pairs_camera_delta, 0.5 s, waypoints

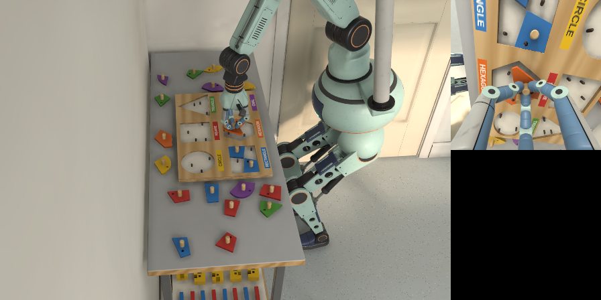R 27 -88 1789, -1 74 68, -97 -16 16, 9, tips 0 -12 146, 11 6 146, -11 6 146. Base. Camera 1952, 1 -74 -67

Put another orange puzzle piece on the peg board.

position x=-1 y=+10 z=+5 rotation rx=-0.6 ry=+0.3 rz=+0.7 grip=-9 thumb thumb_x=+0 thumb_y=+5 thumb_z=-3 index index_x=-6 index_y=-4 index_z=-3 middle middle_x=+6 middle_y=-4 middle_z=-4 | base forward=+0 left=+0 turn_left=+0.0
